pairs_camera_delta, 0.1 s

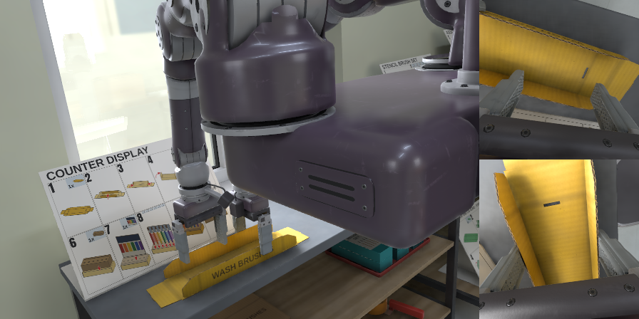R 32 194 966, 10 95 29, 55 19 -81, 94. L -81 197 902, 11 95 29, -75 27 -60, 94. Base. Camera 502, -11 -95 -29

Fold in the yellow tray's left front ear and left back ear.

R: position x=+0 y=+0 z=+0 | L: position x=-11 y=+5 z=-12 rotation rx=-1.8 ry=-15.2 rz=-4.6 | base forward=+0 left=+0 turn_left=+0.0
